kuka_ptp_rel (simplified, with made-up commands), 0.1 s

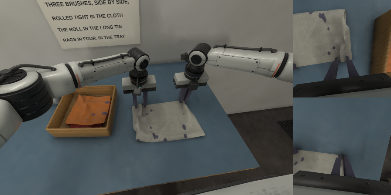R joints 80 46 -95 88 81 -76 47, 516 -261 17, 5 0 -100, -4 -100 0, 10. L joints 81 -5 -98 55 85 -78 -121, 525 -51 14, 4 0 -100, 3 100 0, 31. Torso joints 375. Base. Head -10 50. Camera 145 -14 519, 63 -11 -76, -18 -98 0

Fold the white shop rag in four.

R: GRIP(7.7)
L: PTP_REL {A1 0.02, A2 0.49, A3 0.01, A4 0.66, A5 -0.08, A6 0.00, A7 0.17}
L: GRIP(40.6)
